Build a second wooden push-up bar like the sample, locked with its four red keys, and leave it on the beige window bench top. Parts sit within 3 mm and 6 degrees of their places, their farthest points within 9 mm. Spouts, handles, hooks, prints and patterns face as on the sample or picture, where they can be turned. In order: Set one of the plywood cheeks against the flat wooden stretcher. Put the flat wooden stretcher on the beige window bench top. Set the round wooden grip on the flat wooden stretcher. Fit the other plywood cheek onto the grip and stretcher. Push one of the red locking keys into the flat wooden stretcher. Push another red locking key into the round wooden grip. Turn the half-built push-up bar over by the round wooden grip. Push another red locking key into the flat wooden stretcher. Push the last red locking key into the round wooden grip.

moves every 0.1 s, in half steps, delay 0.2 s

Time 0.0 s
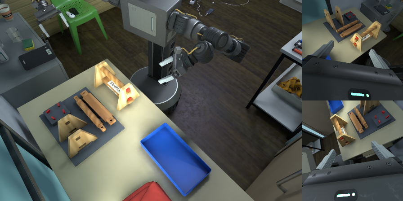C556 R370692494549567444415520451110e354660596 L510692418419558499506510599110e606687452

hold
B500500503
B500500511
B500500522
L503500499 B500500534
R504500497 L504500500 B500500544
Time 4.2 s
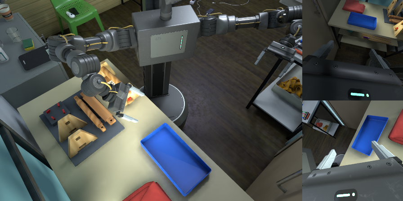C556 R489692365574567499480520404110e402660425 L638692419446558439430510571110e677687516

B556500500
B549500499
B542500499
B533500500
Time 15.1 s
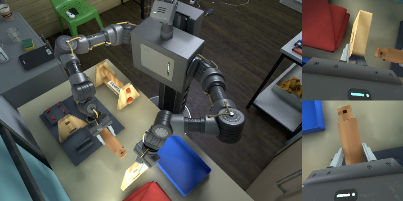C556 R448755356535587464428501431055e404677436 L486745319464587466431500573018e570673338

R531504462
R519502476
R510500489 L499498502
L499498502
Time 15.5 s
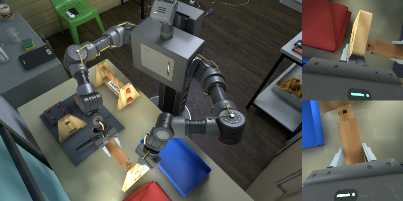C556 R456756344535587464427500432055e413680428 L487746319464587466431500573018e571673338

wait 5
R499498502
hold
hold
hold
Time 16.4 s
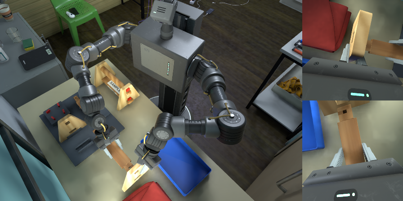C556 R457756344535586463427500432055e413680428 L486746319464587466431500573018e571674338

R508498493
R514498485502500501500
R517498484
R516498486
R513498488
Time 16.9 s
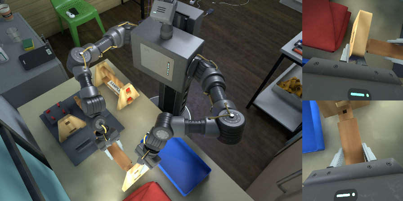C556 R459756341534587464427501432055e417680425 L486746319464587466431500573018e571674338

R509498491 L499498502499502502500
R510498489 L498498504
R516498486498500499500 L498498504501502503500
R521498481 L496496504
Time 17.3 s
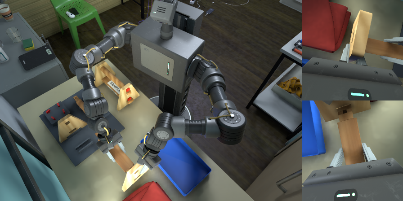C556 R461756339534587464427501432055e420681424 L486746319463587466432500573018e571674338

R524496479 L494496508
R528496476 L490496511504504504500
R529498474
R527498478496498498500 L490496511506506505500
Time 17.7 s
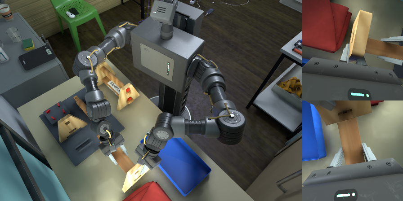C556 R465756335534587464427501432055e425682421 L486746319464587465431501573018e571674338

R522498484 L493496510
L488496514504506506500
R512496495
hold
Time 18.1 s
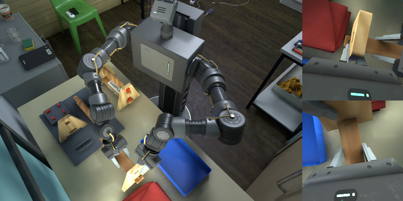C556 R467756332534587464427500432055e429683419 L486746319464587466432500573018e571674338

hold
R505496498498500499500 L495496506503502504500
R500498500500500500513 L499496502499500502500
L500496500
hold
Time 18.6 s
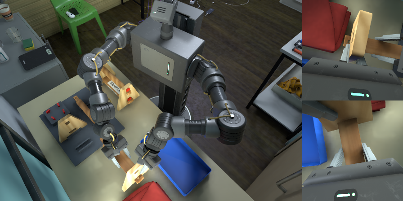C556 R467756332534587464427500432055e429683419 L486746319464587466432500573018e571674338

L502498501500500500500
R498496504
R494482508 L499496502
R487464513500500500479
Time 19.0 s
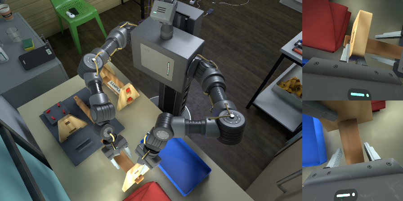C556 R468756332534587464427500432068e429683419 L486747319464587466432500573018e571674338

R478444527
R465434543
R450446564
R439468581
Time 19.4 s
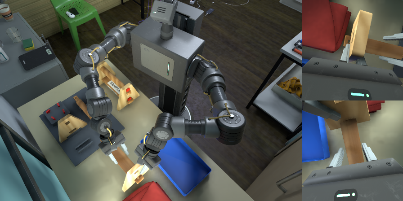C556 R463746337534587464427500432047e422675424 L486747319464587466432500573018e570674338

R432480591 L499496502
R431484593
R431486593
R431492593e427482587
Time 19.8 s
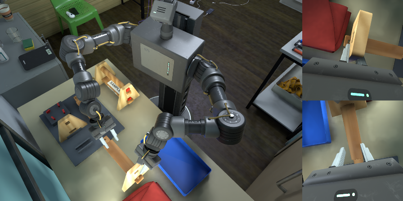C556 R450740355534587463427500432047e404669439 L486746319464587466432501573018e570674338

R431498593
R430502595
R431508593
R430514590
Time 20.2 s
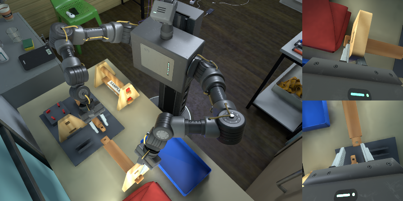C556 R435740374534587463427500432047e389667457 L486746319464587466432501573018e571674338

R430518590
R434522587
R447536574500500500500e467520575
R464550554
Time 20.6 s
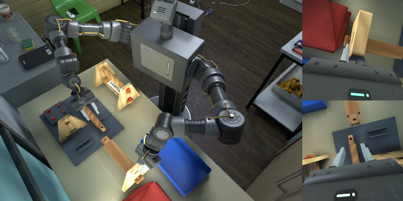C556 R421743392534587463427500432047e378670477 L486746319464587466432501573018e571674338

R480546530
R494534513
R498518504
hold
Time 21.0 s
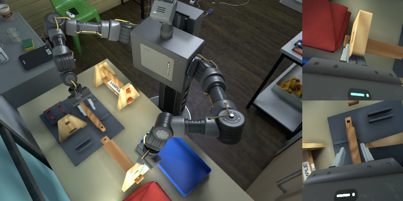C556 R416752399534587463427500432047e375675484 L486746319464587466432501573018e571674338

hold
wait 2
R502512501
R502524501
R499532502501500498500
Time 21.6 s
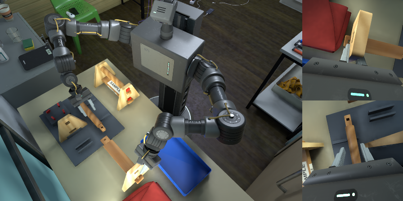C556 R415753400534587463427500432047e375676483 L486746319464587466432501573018e570674338

R498534499
R500536500
R502532501
R501528503
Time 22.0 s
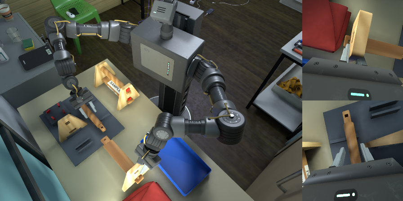C556 R415760400534587464427501432047e374680482 L486746319464587466432501573018e570674338

R499522502
hold
R500502500
hold
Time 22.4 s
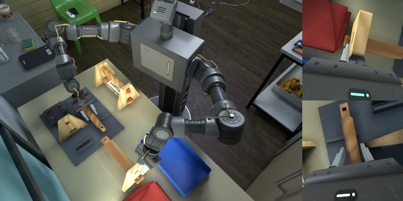C556 R415765400534587464427501432047e373683481 L486746319464587466432501573018e570674338

R502500501500500500460
R502500501500500500460
R500500500500500500460
R500498500500500500467
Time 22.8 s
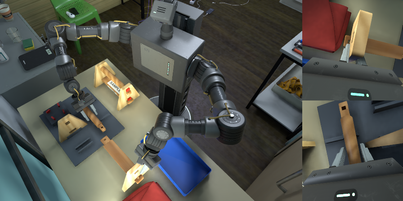C556 R416765400534587464427501432033e373683481 L486746319464587466432501573018e570674338

hold
hold
R502492501
R501482503
R499470502
